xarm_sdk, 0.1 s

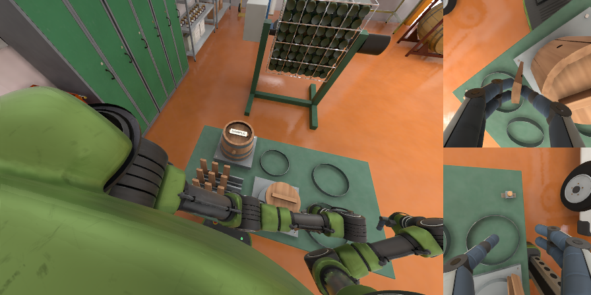R 427 -576 264, -23 -26 -94, -93 -24 30, 59, tips 0 -39 145, 12 37 146, -12 37 146. L 336 -302 228, -6 -20 -98, 43 88 -20, 8, tips 0 12 145, 12 -13 147, -12 -13 146. Base. Camera 91 29 1004, 44 26 -86, 50 -87 0
right.set_servo_cartesian([427.4, -576.0, 264.0, 162.4, -10.8, -72.3])
right.set_gripper_position(396)
right.move_thumb(0.0, -38.7, 145.1)
right.move_index(11.5, 37.2, 146.4)
right.move_middle(-11.5, 37.2, 146.4)
left.set_servo_cartesian([336.5, -301.9, 228.2, -168.2, 1.9, 154.5])
left.set_gripper_position(54)
left.move_thumb(0.0, 12.3, 145.0)
left.move_index(11.5, -12.5, 146.6)
left.move_middle(-11.5, -13.2, 146.2)
base.move(0.0, 0.0, 0.0)

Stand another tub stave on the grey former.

right.set_servo_cartesian([427.3, -575.7, 264.2, 162.4, -10.8, -72.3])
right.set_gripper_position(400)
right.move_thumb(0.0, -38.6, 144.9)
right.move_index(11.5, 37.5, 146.4)
right.move_middle(-11.5, 37.5, 146.4)
left.set_servo_cartesian([379.9, -311.9, 215.0, -168.9, 0.3, 169.0])
left.set_gripper_position(0)
left.move_thumb(0.0, 0.7, 139.4)
left.move_index(11.5, -1.8, 142.6)
left.move_middle(-11.5, -3.6, 142.2)
base.move(-0.1, 0.0, 0.0)
